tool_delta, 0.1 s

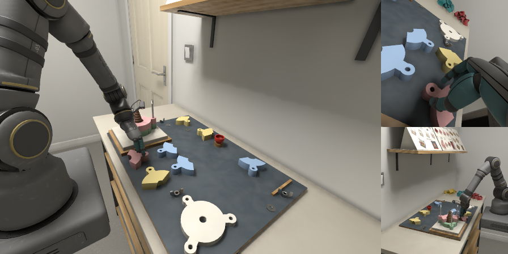R -156 355 507, 18 98 10, 46 0 -89, 21, tips 13 16 104, 13 62 105, 6 36 62. Base. Camera 409, 2 45 90, 100 -5 0

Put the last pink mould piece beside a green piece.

R496500515500500500501t500499500m500500500 B500500500
